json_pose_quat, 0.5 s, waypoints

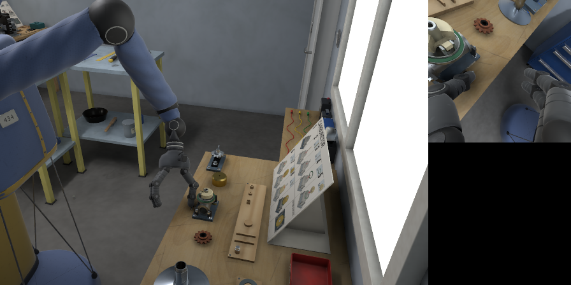R 696 -48 39, 13 -67 -74, -84 -47 28, 100, tips 0 -62 176, 15 60 178, -15 60 178. Base. Camera 943 -959 810, -11 86 -50, 99 14 2
{"arm": {"position": [0.696, -0.048, 0.039], "rotation": [0.287, 0.827, -0.428, 0.224], "gripper": 0.100, "thumb": [0.000, -0.062, 0.176], "index": [0.015, 0.060, 0.178], "middle": [-0.015, 0.060, 0.178]}, "base": [0.000, 0.000, 0.000]}

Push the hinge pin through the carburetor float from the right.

{"arm": {"position": [0.689, -0.048, 0.039], "rotation": [0.288, 0.827, -0.428, 0.223], "thumb": [0.000, -0.062, 0.177], "index": [0.015, 0.061, 0.178], "middle": [-0.015, 0.061, 0.178]}}
